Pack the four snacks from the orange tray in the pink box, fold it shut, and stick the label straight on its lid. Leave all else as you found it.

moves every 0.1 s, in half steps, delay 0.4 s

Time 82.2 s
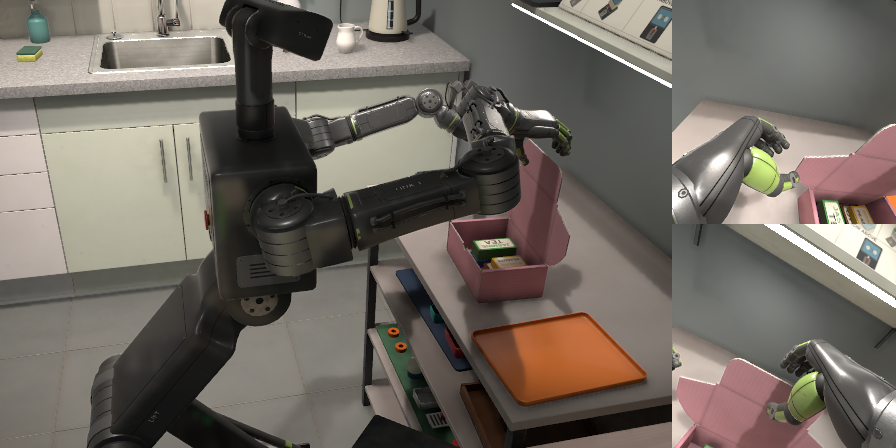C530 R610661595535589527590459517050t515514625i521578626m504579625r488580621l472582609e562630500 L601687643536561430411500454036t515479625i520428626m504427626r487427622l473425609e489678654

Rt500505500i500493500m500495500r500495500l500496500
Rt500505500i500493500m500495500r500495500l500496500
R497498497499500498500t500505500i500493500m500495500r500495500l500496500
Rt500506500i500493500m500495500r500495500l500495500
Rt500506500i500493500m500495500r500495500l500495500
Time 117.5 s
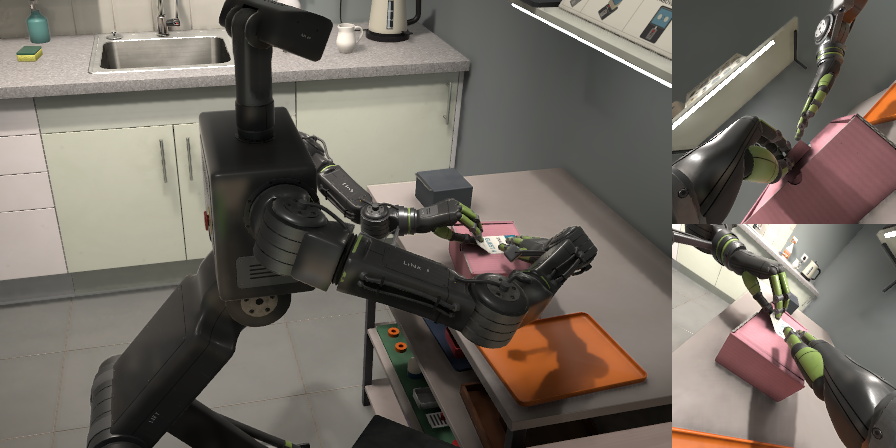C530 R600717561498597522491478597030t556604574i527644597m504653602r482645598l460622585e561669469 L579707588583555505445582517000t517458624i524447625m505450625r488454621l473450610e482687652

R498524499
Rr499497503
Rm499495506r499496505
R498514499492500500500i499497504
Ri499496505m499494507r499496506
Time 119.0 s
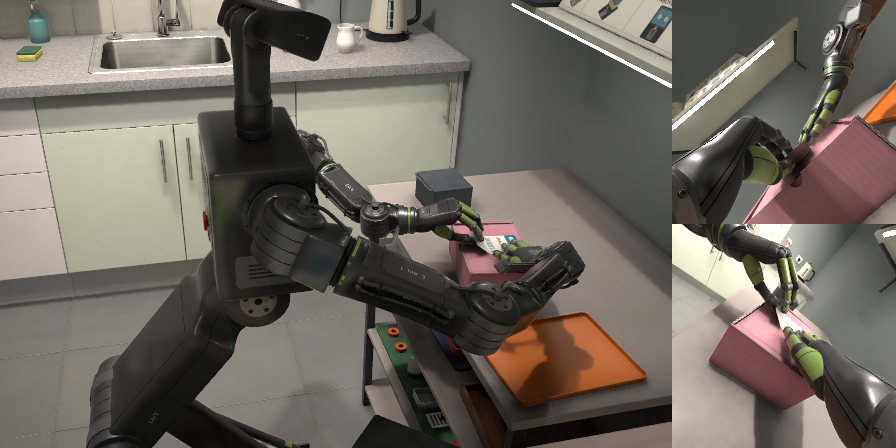C530 R600724564499596527492473596031t556604574i527643597m505655600r482645598l460622585e559674470 L579706588583555505445582517003t517462624i524443625m505446625r488451619l473446610e482686652

Rm497493508r498495503 L451494497i499500500r500497501
Ri498496504m495491510r497498501 L440498494499498502500t497501500
R504516491i496496505m494490511r498499501 L431500492495496504500
Ri495494507m494490511r500502499 L429510491491494505500t498500500
R504514491488508501500i495493508m493489512r501502500 L431520492487490506500t499500500e471510500
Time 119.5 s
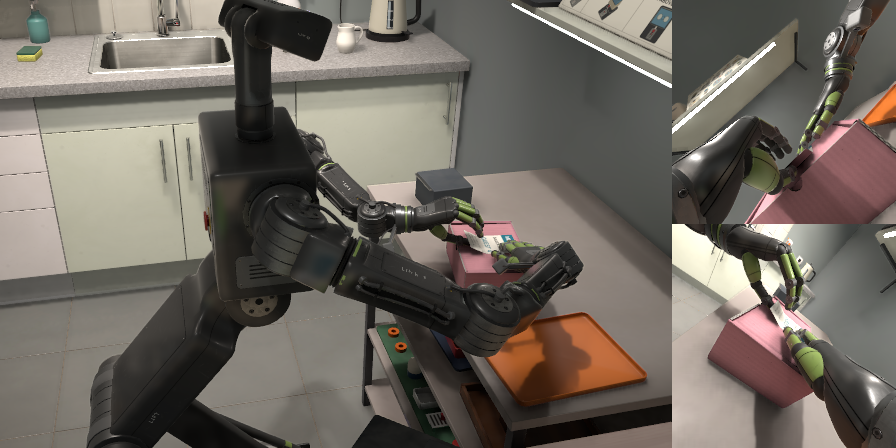C530 R598724565499596527491473596031t556604574i529644596m509656599r484645596l460622585e559674470 L576706588584555505445582517019t515472624i522438625m504438625r487438621l473435610e479686653

Ri497495506m493488513 L459540495484488509500t501499500e485520490
Ri497495506m493487513r501500500 L489558499483488507500t502497500e495530481
R502518491i498495506m493487513 L516556500487492506500
R498518492m493486514 L532540502493494504500
R483518492i500495506m495486514 L535524500
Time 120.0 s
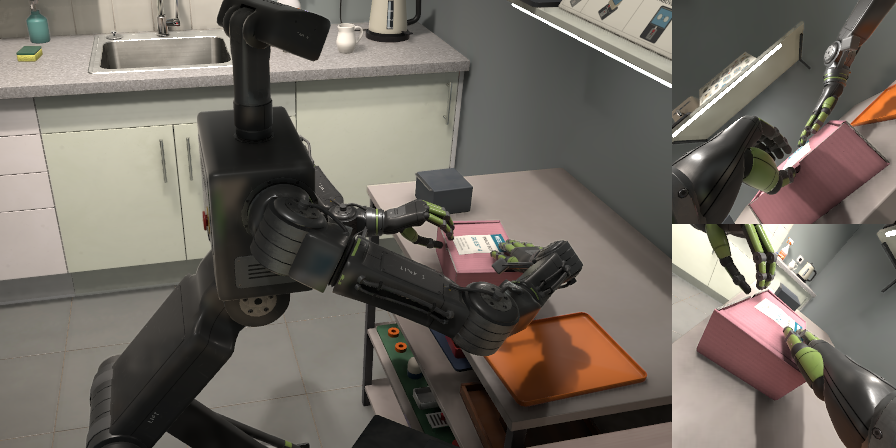C530 R598724564499596526493474596032t556604574i526644595m507656599r482645597l460622585e559674470 L558709587581558505442581507019t513471624i521438625m504437625r488437622l473435610e471689653

R464518491i501495506m498486514 L532512502
R450520491490498503500m502486514e500490477 L525508501499500502500i500497501
R440522494i503496505m507487514r502500501 Lm500497502
R440520494i506496505m508487514r503499501 Li500495502m501497503
R440520494i508495505m510487513r503499501 Li500494502m501496503
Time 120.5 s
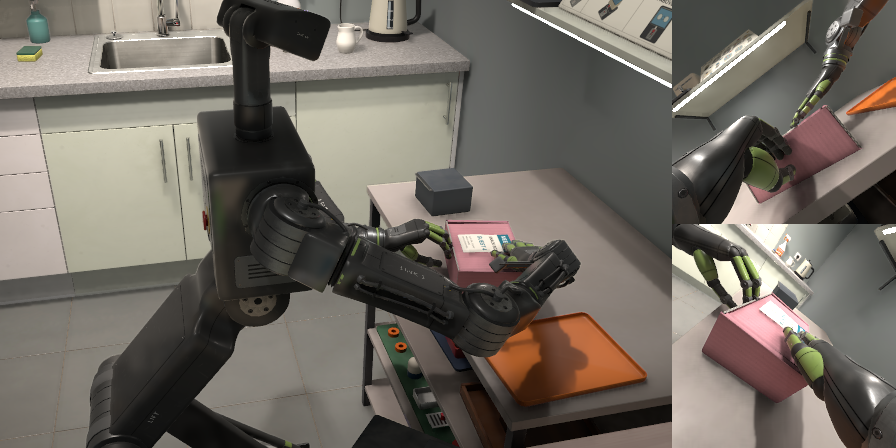C530 R597723564500596527496473596030t556604574i521643597m493654600r481644597l460622585e559673467 L563719586579561505440580497013t515469624i521441624m504440624r488437622l473435610e474694649

R445514495i508494507m511487513r504500500 Li500493502
R451506495i506494506m512488513r504500501
R475488501i504496504m512488512r502500500 L513508501i500492502m500496502
R502470506i503499500m511490510r499500500
R533468516i501502497m510491508e518474534
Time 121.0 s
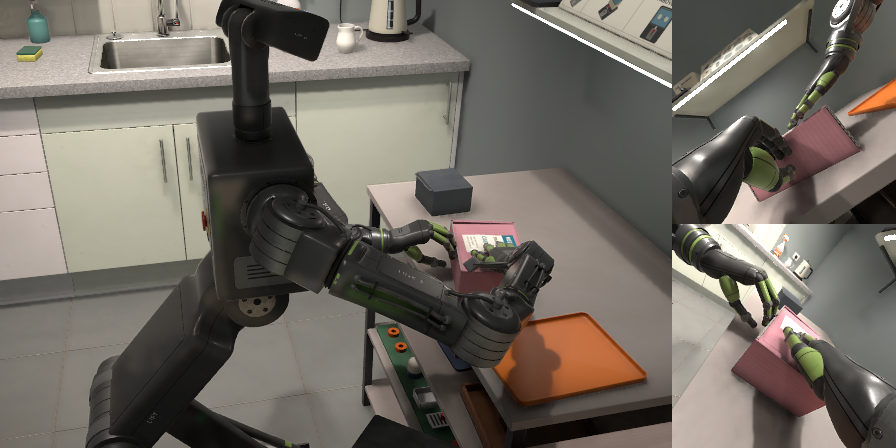C530 R584723563500596527498473596029t556604574i524642598m492652602r481644598l460622585e558672459 L564719587580560505440580496013t515469624i521441625m504439625r488437622l473435610e474695649

R563478524i498505495m508497502 Lm500501500
R572494526i498504496m500507494 Li500499500m500502499
R562510522m496511490
R542526515i499501499m495509491 Li500501500
R519538507m497505494 Li500503499
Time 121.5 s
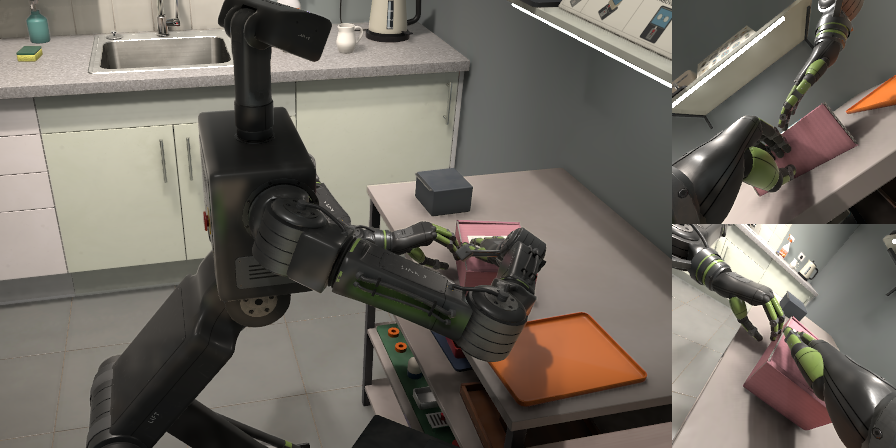C530 R588718566498597523495477597022t556604574i529641599m509641614r482645598l460622585e561667465 L566721587579562505438579496019t515469624i521434626m504435627r488437622l473435610e475695649

R492534502 Li500504499
R472526497i500501499
R455520496i501500499m500499502e498498478
R445516495r502497504
R440512494i502498502m503497505r504496505
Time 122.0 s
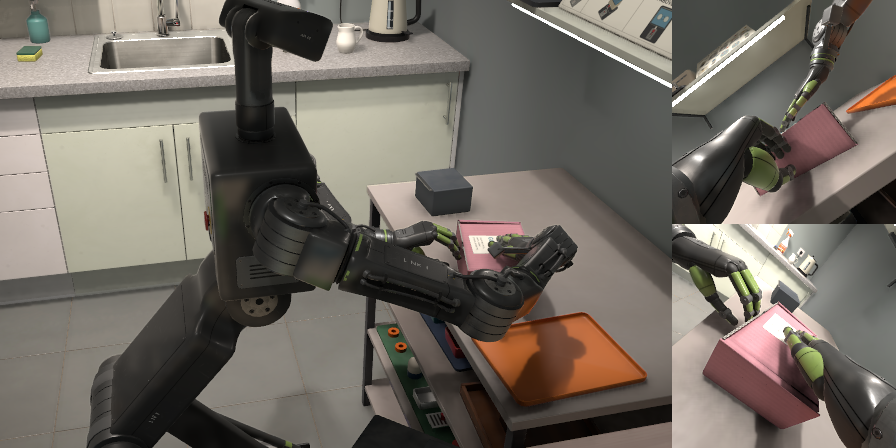C530 R598723570498597524495476597032t556604574i527644596m505656599r482647595l460622585e561672475 L566721587579562505438579496017t515469624i521436626m504437626r488437622l473435610e475695649

R440512492i502497503m503495506r505495506
R444506493m503494507r505495507
R448500494i502497503m504494507r505494507
R462484492i502496505m505493508r505494507 Lm499500499
R481466491m505493508r504496504
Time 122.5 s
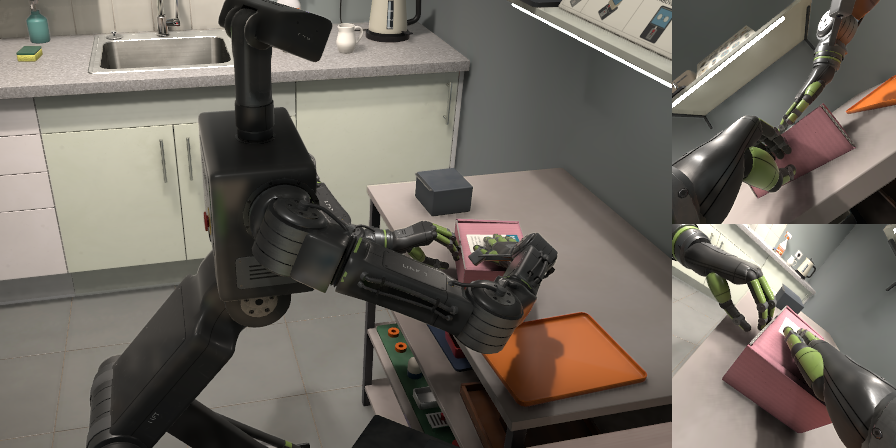C530 R587724570499597526496474597034t556604574i526646593m502658596r479648593l460623585e560672467 L566721587579562505439579496016t515469624i521438625m504438625r488437622l473435610e475695649

R493458491i499500501m503494506r503496504e509464495 Lm500499500
R498460494i499502499m499500500r498501499e507470496
R501476496m498504497r497503497
R499490498m498504496
Ri500501498
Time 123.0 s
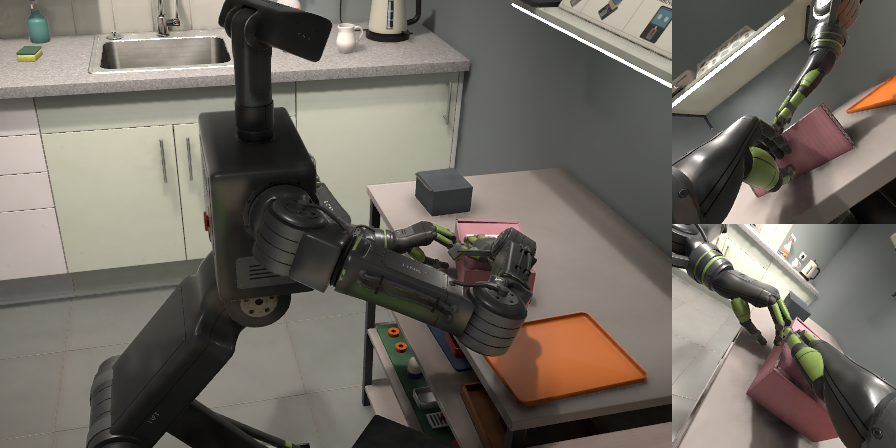C530 R579720569499597523495477597027t556604574i528641599m507650605r485642600l460622585e561666464 L566721587579562505438579496015t515469624i521438625m503438625r488437622l473435610e475695649

R498496499
Rm499499500 Lt500503500i500497500m500496501r500497500l500497500
R495492491i500501498m499503496 L492496500t500515500i500485500m500487500r500490500l500486500
R495486481m500504495 L482490503t500516500i500483500m500478500r500484500l499484500
R493474467 L468478513t500512500i500486500m500485500r500489500l500488499
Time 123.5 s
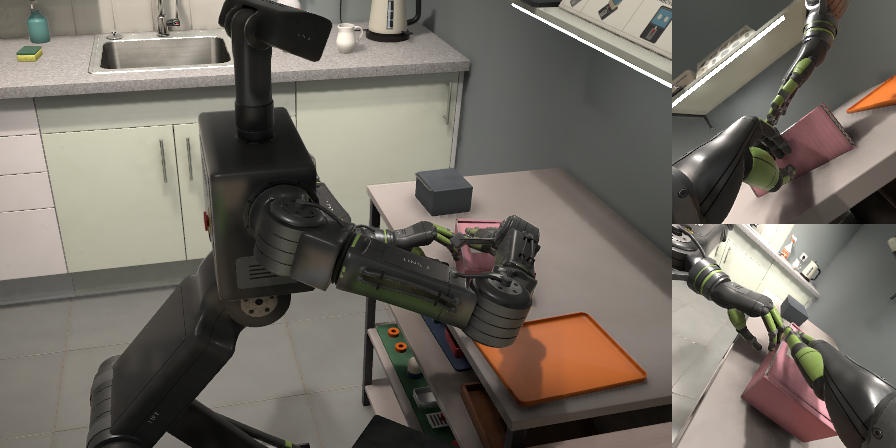C530 R580716568498597522495477597028t556604574i527643598m505651606r483645598l460622585e561664463 L566721587579562505438579496016t515469624i521438625m504438625r488437622l473435610e475695649

R488462451 L457466525i500493500m500495500r500493500
R485456440 L456452537i500499500m500502500
R486452435 L460438549e461430544
R487454439m500499500 L465434553
R488456443m500503496 L470434554
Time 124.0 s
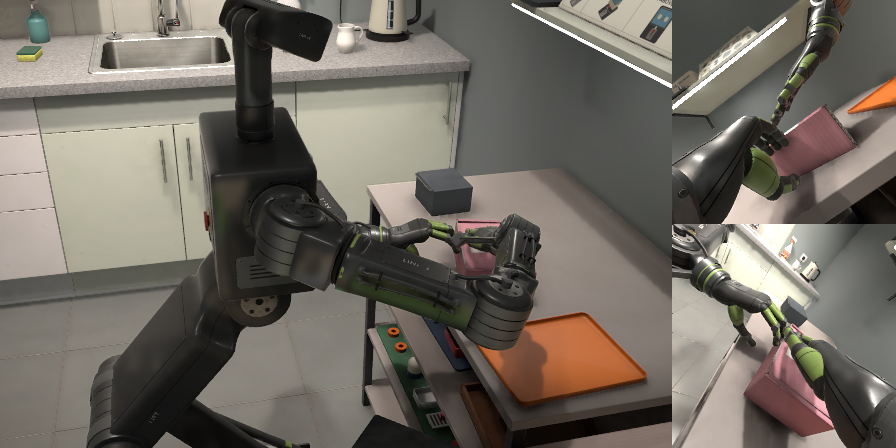C530 R579712563499597523495477597027t556604574i527641600m504650606r483645598l460622585e560662456 L561718589579562505438579496050t515484624i521421625m504418625r488422622l473419609e470691653

R489466455 L475446544
R494478471498500501500 L481462530
R496488485 L490480515
L497492505
hold
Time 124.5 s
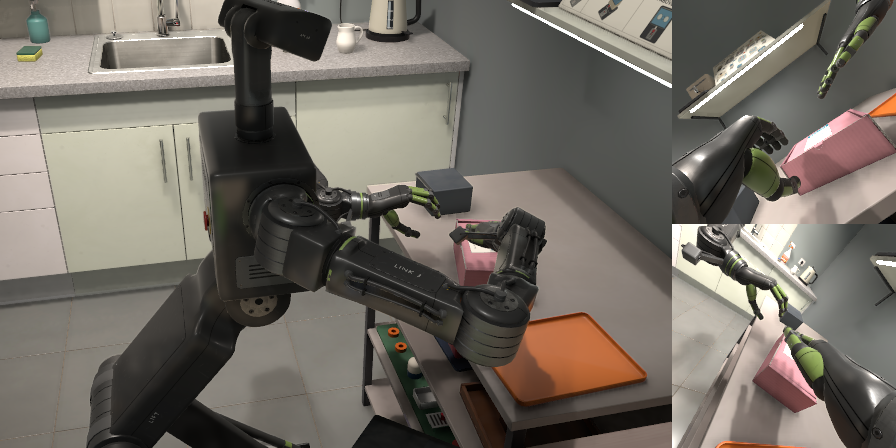C530 R575700547499597523495477597027t556604574i527641600m505649608r483645598l460622585e554657441 L551702603578562505438579496050t515486624i521420625m504420625r488420622l473418609e458671663

hold
L498498499
hold
hold
L498498501
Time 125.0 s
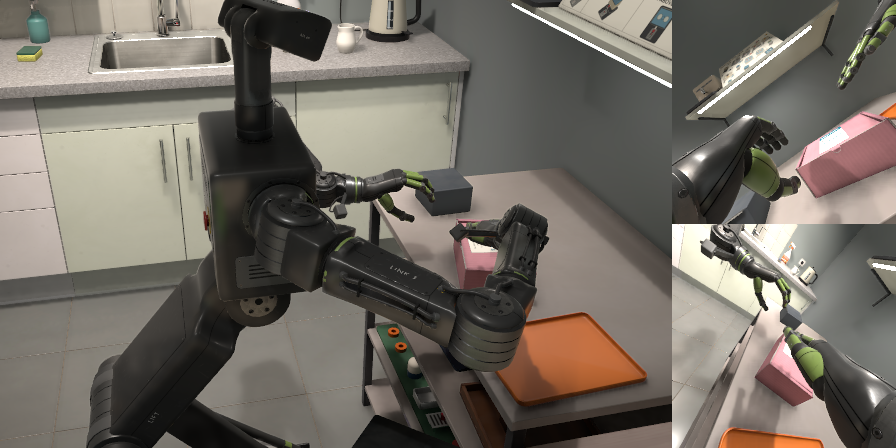C530 R575698544498598522495478597027t556604574i527641600m505650606r483645598l460622585e553656440 L550698606578562505438579496050t515486624i521420625m504420625r488420622l473418609e456667664

hold
hold
hold
hold
hold
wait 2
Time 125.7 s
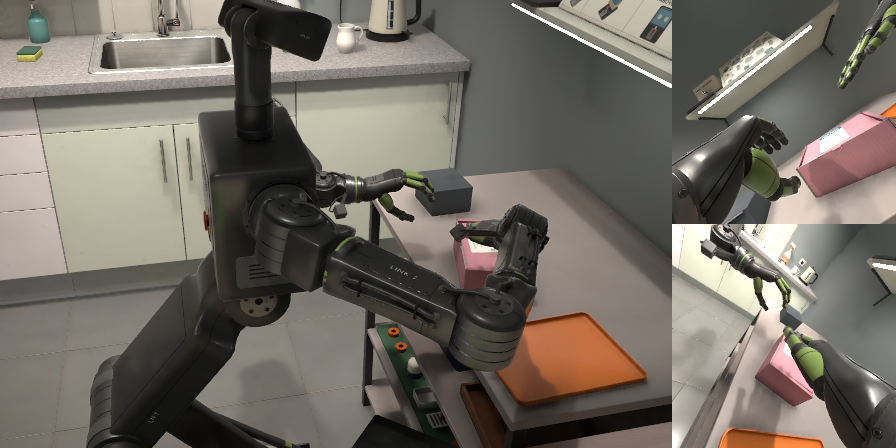C530 R575698544498598522495478597027t556604574i527641600m505650606r483645598l460622585e553656440 L550698606578562505438579496050t515486624i521420625m504420625r488420622l473418609e455667664

hold
hold
hold
hold
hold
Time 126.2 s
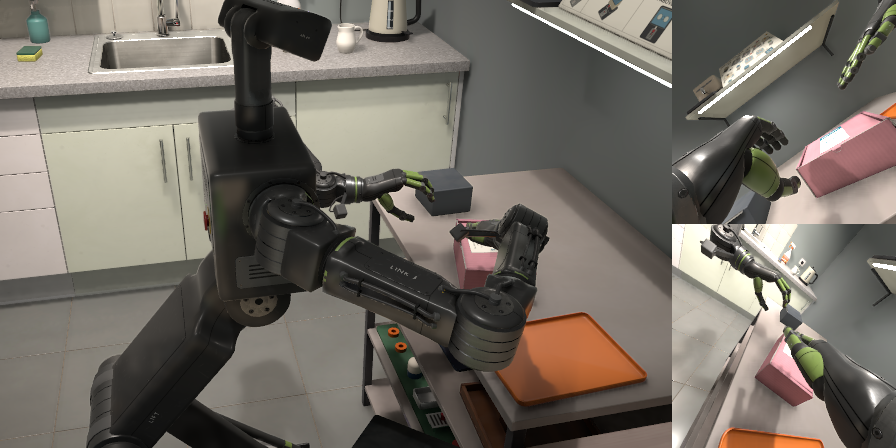C530 R575698544498598522495478597027t556604574i527641600m505650606r483645598l460622585e553656440 L550698606578562505438579496050t515486624i521420625m504420625r488420622l473418609e455667664

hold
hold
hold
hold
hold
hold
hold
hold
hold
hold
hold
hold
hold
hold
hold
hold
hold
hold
Rm500499500
Rm500503496
hold
hold
hold
hold
hold
hold
hold
hold
hold
hold
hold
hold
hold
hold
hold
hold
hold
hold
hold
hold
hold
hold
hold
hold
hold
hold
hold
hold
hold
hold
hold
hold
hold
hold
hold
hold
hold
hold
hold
Ri500502497
hold
hold
hold
Ri500502497
hold
hold
hold
hold
hold
hold
hold
hold
hold
hold
hold
Rm500499500
Rm500503496
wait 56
Rm500499500
Rm500503496
done
